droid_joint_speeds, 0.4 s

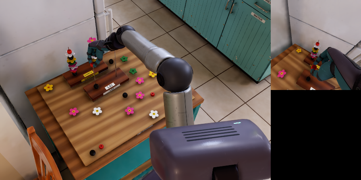R joints 17 32 7 79 41 44 -38, 666 4 228, -3 37 -93, 99 17 3, 6, tips 16 32 124, 15 60 125, 6 45 63, -11 43 56, -22 42 51. Torso joints 665. Base. Camera -91 335 1141, 47 -35 -81, -58 -82 2

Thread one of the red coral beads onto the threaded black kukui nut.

[0.16, 0.33, 0.23, 0.19, 0.22, -0.41, -0.48, 1.00, 0.000, 0.000, 0.000, 0.000, 0.000, 0.000, 0.000, 0.000, 0.000, 0.000, 0.000, 0.000, 0.000, 0.000, 0.000, 0.000, 0.000, 0.000, 0.000]
